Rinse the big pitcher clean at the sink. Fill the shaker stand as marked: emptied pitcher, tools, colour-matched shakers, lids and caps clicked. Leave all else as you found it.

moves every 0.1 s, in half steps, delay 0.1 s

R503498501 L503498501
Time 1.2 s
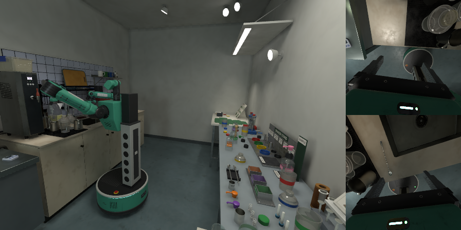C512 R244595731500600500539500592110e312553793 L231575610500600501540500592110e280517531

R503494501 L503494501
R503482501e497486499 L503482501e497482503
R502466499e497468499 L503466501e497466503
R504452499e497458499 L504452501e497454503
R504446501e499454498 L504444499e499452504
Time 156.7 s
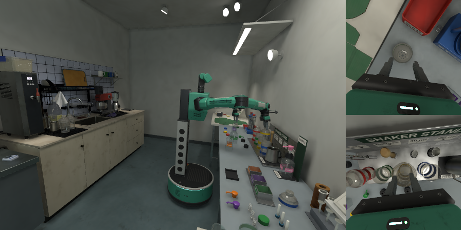C512 R725599603520598496481500402035e635531555 L736626796521598502510500401056e641558835

hold
hold
R496498495 L498496494
hold
hold
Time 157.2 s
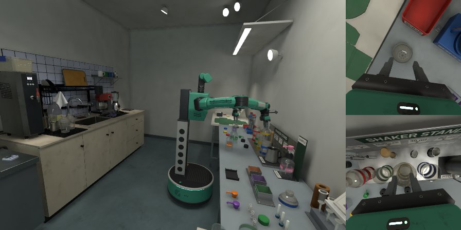C512 R725599603520598496481500402035e635531555 L736626796521598502510500401056e641558835

hold
R485518501e499504498 L515518505
R478536504e499510496 L529540509
R480544503 L524550506e527526482
R485542501 L507546502e516514490
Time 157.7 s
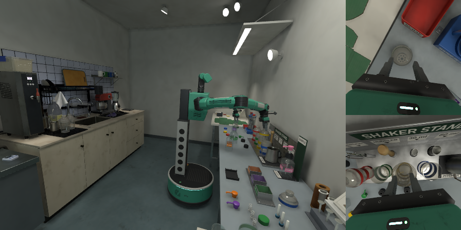C512 R723602603520598496481500402035e634532554 L739630797521598502510500401056e644561833

R490536502 L498530501
R493532498 L496520499
R497526499 L497508499
R497526499 L497504499500500500466
R497528499500500500500
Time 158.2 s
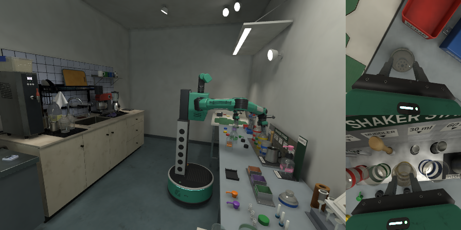C512 R721611604521598496481501402035e635536554 L740638797521598502510500401056e645563832

R497534499
R497534499
hold
hold
hold
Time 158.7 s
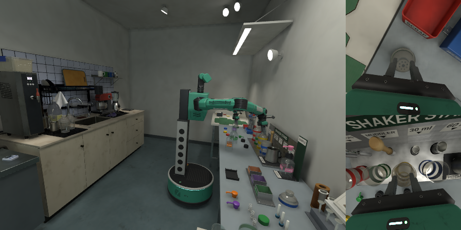C512 R721611604522598496481501402035e635536554 L740638797521598502510500401036e646563832

R497524499 L501472497
R497512499 L501448497
R497500499 L502446499
R496490499 L497464499
R496480499 L497476499
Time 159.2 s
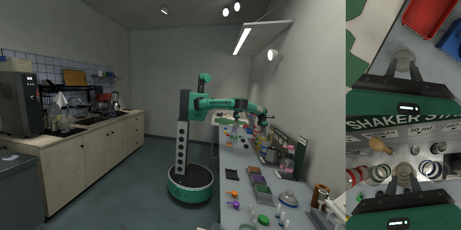C512 R721611604521598496481500402035e635536554 L741631797521598502510500401036e645561833

R496474499 L496484499
R496480499
hold
hold
R497498499
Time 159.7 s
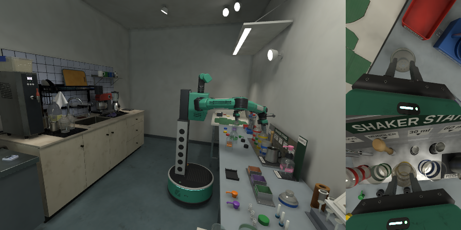C512 R721608604521598496481500402035e634534553 L740628797521598502510500401036e644560833

hold
hold
hold
R497512499 L497452499
R497522499 L499404498
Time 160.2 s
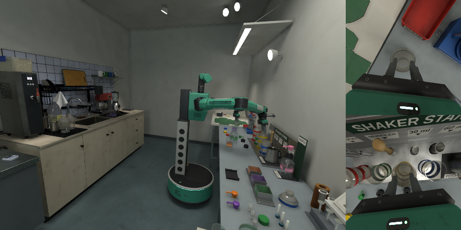C512 R721608604521598496481500402035e634534553 L741629797521598502510500401036e644560833

R496520499 L499380498
R497510499500500500521 L499384498
L500384500
R497496499 L499386498
R496468495e498482501 L497386492
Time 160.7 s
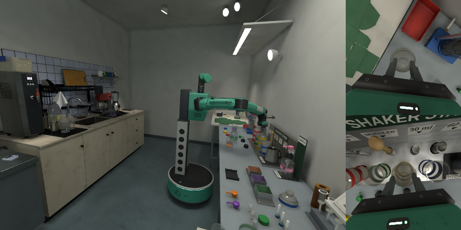C512 R721611604521598496481500402056e635536554 L741601797521598502510500401036e644556834

R493442486e486472492 L494388483
R480440456502504499500e468472476 L489400457500504500500
R466458425500508500500 L484420431500506500500
R460474402500512500500 L478448406502508499500
R459484394500512500503 L474474393502510499500
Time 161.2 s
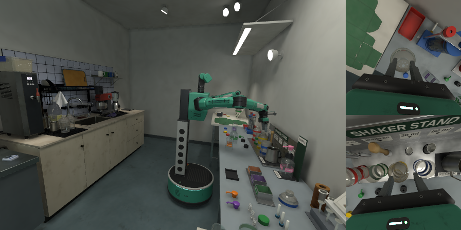C512 R718601596521598496478500402056e628531549 L739575789521598501508499400036e650554830

R458488396500512500500 L472492389500510500500e542510470
R458486396500512500500 L472498389498510501500e543510467
R458484396500512500500 L472498389498510501500e550508461
R457486394500512500500 L472498387498510501500
R458486396500512500500 L472498389500510500500e553502453
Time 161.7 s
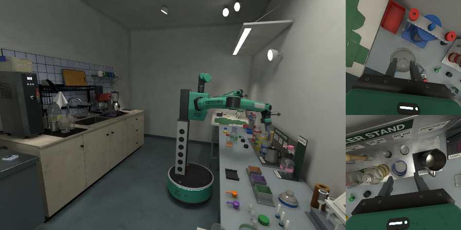C512 R708597568520598494468501405059e610531537 L732572761521598500499500400036e661556822

R458486396500512500500e447500477 L472498389500510500500e556494448
R458486396498512501500 L472498389500510500500e553484447
R458484396498512501500 L473498391498510501500e552484443
R458486396500512500500 L481498390498510501500e552476438
R456486397500512500500 L492498390498512501500e555476429
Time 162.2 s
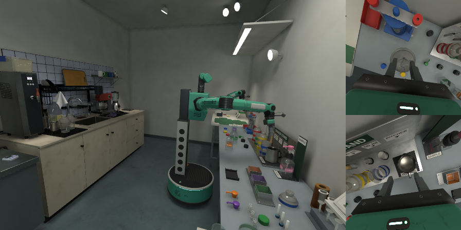C512 R698594540519598491458500409059e595532530 L726572732521598498490500400036e675554809

R457488399500512500500 L518498402500512500500e554484421
R459484398498512501500 L545498418499512498500e548494423
R463482403498512501500e479506495 L565500440499510498500e539494431
R462488412499510503500e482508496 L577502459499510498500
R470484430500508500500e489496498 L581496472499508498500
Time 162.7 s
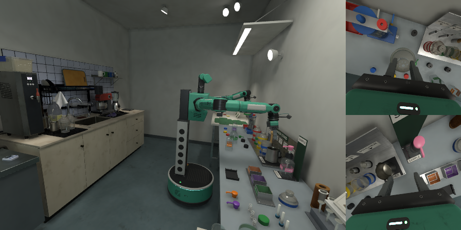C512 R687591513518598489448500415059e584535527 L733572707520598496480500402036e688550791

R475494448500508500500 L578500480499508498500
R485492465 L565498487499506498500
R490492478 L550500492499504498500
R495494491 L533498497
L519498499500502500500
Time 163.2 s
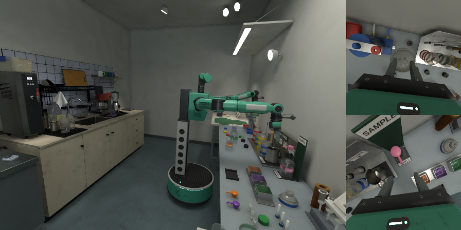C512 R682589499517598489444500417059e581535526 L751572701520598495474500403036e693548779

L509498501
hold
L499498503499500498500
L499498503
hold
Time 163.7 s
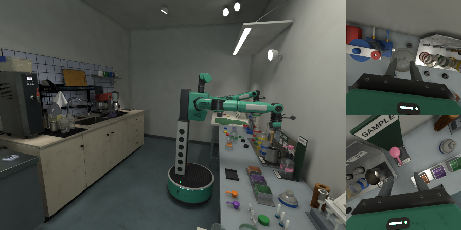C512 R682589499517598489444500417059e581535526 L754572700520598495473500404036e693548777

hold
R499498503500502500500
hold
L498500505
L498500507
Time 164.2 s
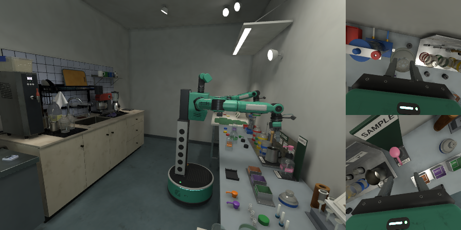C512 R682589499517598489443500418059e581535527 L755572700521598495473500404036e693548777

R497496503 L498500507
hold
hold
hold
B500497500
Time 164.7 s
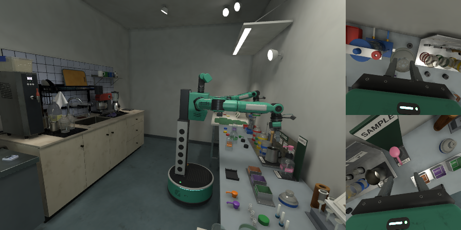C512 R682589499517598489443500418059e581535526 L755572701521598494473500404036e693548777

B500488500
B500476500
B500464500
B499454499
B499445499
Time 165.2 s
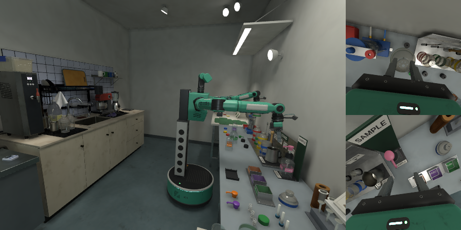C512 R680588491517598488443500418059e579535518 L752573694520598494473500404036e691548769

B499438499
B500434499
L498498501 B500432499
B500432499
B499435500
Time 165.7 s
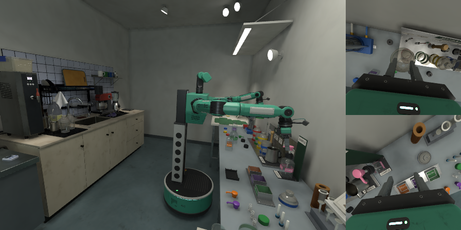C512 R670589459517598488443500418059e569535487 L743572661521598494473500404036e682548738

B499441499
B499448499
B500457499
B500467500
B500479500
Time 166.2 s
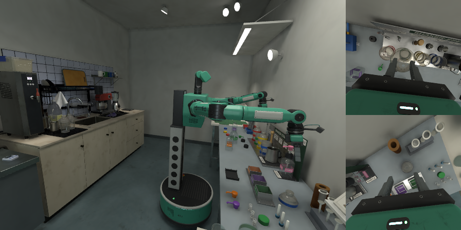C512 R661589430517598489443501418059e560535459 L734572632521598495473501404036e674548709

hold
hold
L498498507498500501500
hold
hold
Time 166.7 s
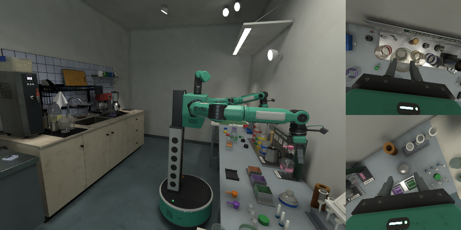C512 R660588426517598488443500418059e559535454 L733572628520598494473500404036e672548704

hold
hold
hold
hold
R499538504 L498540505
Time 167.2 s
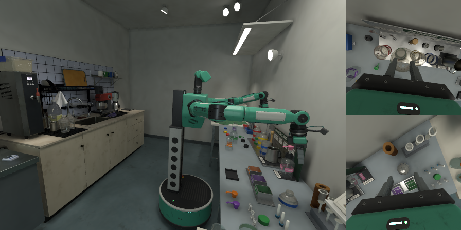C512 R660589425517598489443500418059e559535454 L733572627520598494473500404036e672548704

R500582506 L498580507
R502606506 L501596508
R503600508 L500580506
R500592506 L498562507
R498582507497498499500e518520502 L496544508
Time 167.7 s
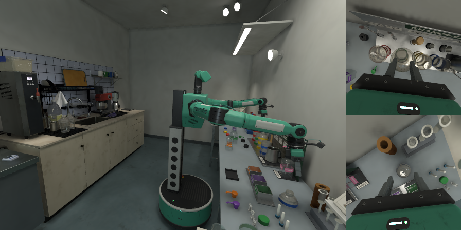C512 R660608426517598489443500418059e560540453 L734589628520598494473500404036e671557707

R500562506 L498528505
R499546504 L497518503
R499530503 L499510503
R499518503
R499506503
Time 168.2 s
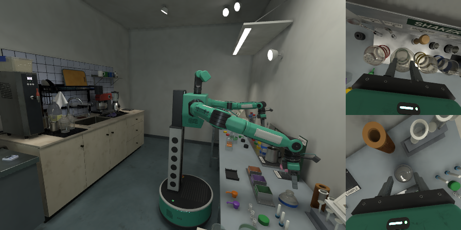C512 R661625427517598488443500418059e563545453 L734597629520598494473500404036e670560708

hold
hold
hold
hold
hold
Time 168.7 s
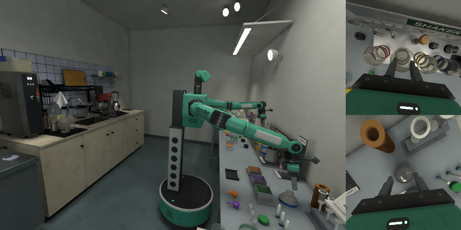C512 R661626427517598488443500418059e563545454 L734597629520598494473500404036e670560708

R499496504 L498498501
hold
R499496504 L498498501
hold
hold
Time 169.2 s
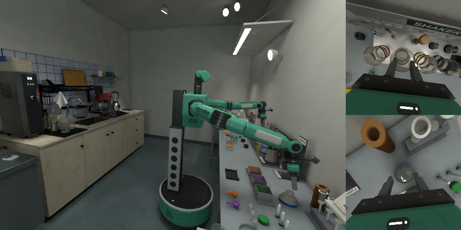C512 R661626427517598488443500418059e563545454 L734597628520598494473500404036e670560708

R493524509 L489518504
R489550517 L481536507
R490558514 L479544508
R498544505 L485540505
R499530503 L492536503e497512503
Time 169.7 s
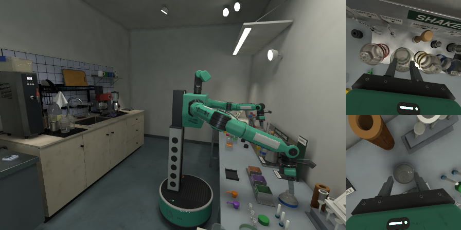C512 R659634429517598488443500418059e563548454 L731603629520598494473500404036e669563710

R499518503e516506503 L497534503
R499508503e516500503 L497528503
R501498502500500500463 L497524503
L497526503
R498500501 L499530503
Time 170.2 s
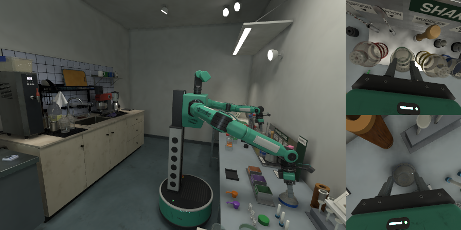C512 R660639429517598488443500418059e565549454 L730610629521598494473500404036e668565710

L499532503
hold
hold
hold
hold
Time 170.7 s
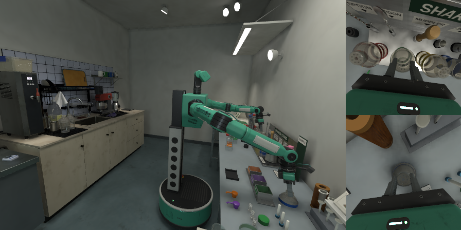C512 R659639429517598488443500418035e566549454 L730610629521597494473500404036e668566710

R501474502 L497520503
R501450502 L497510503
R501444504 L497500503
R499460503 L497488503
R499476503 L497480503
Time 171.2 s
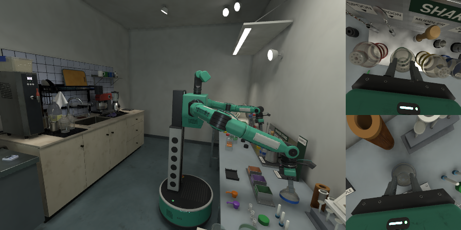C512 R660632429517598488443500418035e563547454 L730610629521597494473500404036e668566711

L496476501
R497494503 L496484501
hold
hold
hold
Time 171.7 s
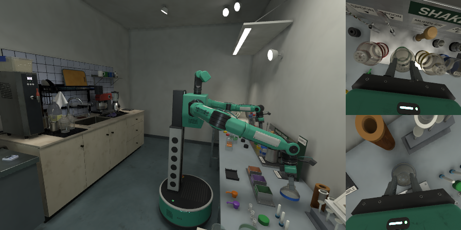C512 R660629429517598488443500418035e562546453 L730607629520598494473500404036e668564710

R476458509500498500500 L498510501
R455416516500496500500 L498522501
R445394524502494499500 L495520504
R451400535500492500500 L497508503498500501520
R473416559500490500500 L499504503
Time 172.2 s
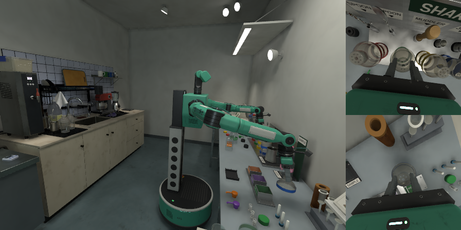C512 R652616432517598489445500416035e552543452 L730610629521598494473500404036e668566710

R495434585501490502500e492482501 L499498503
R514452603501490502500e513482502 L498472507
R525464610500490500500e529484502 L496444518500498500500
R530476612500488500500e542484504 L485444552500494500500
R532482612502488499500e553482506 L473468589500492500500e470482569
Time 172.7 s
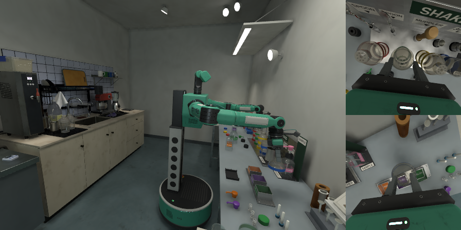C512 R652600453518598490453499412035e548539452 L730605631520598494473499404056e668564712

R537488612502490499500 L468486612500490500500
R541490613500490500500 L468494616500488500510
R542496608500490500500 L467500614500488500500
R543498606500490500500 L466500612501488502500
R541500606500490500500e581480524 L466498612501488502500
